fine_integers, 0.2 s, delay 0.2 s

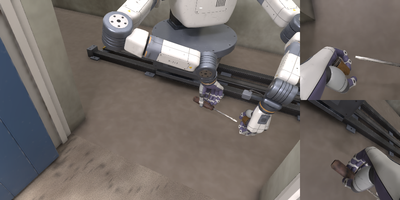R 412 -129 140, 17 -15 -97, -50 84 -22, 20, tips 15 27 125, 20 62 125, 4 61 125, -13 59 122, -28 59 109. L 532 -17 110, -69 9 -71, -67 30 68, 9, tips 15 -30 123, 22 -52 99, 3 -58 116, -12 -51 94, -20 -31 78. Base. Camera 977 -542 746, -71 22 -67, 29 96 1
41226,-12895,13987,-8156,28873,-2937,1955,1463,2715,12455,2006,6226,12505,365,6114,12506,-1265,5868,12206,-2787,5862,10914,53159,-1679,11012,14369,-20266,-6850,946,1459,-3050,12278,2195,-5231,9914,320,-5761,11629,-1159,-5065,9377,-1979,-3080,7828,0,0,0

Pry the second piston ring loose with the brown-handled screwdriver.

41791,-12187,14049,-8331,29331,1607,491,1425,5076,11671,1998,5070,12100,465,5314,12205,-1201,5326,12023,-2778,5869,10913,53167,-1688,11038,14377,-20277,-6843,0,1214,-3705,12165,2166,-5150,9816,328,-5661,11604,-1134,-4771,9079,-1668,-3190,7917,-4,2,-4
